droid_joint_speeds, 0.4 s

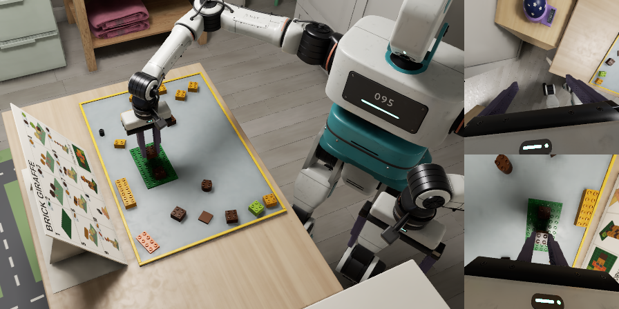R joints 100 78 -112 86 -87 79 -55, 426 -525 59, -1 0 -100, 88 -47 0, 31. L joints 113 36 -92 89 -71 102 -125, 475 180 284, 0 0 -100, 0 -100 0, 128. Torso joints 326. Base. Camera 1082 162 1193, -54 -33 -77, -58 81 6

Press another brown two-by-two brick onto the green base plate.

[-0.02, 0.01, 0.00, 0.00, 0.00, -0.02, -0.03, 0.85, 0.00, 0.00, 0.00, 0.00, 0.00, 0.00, 0.00, 0.00, 0.000, 0.000, 0.000, 0.000]
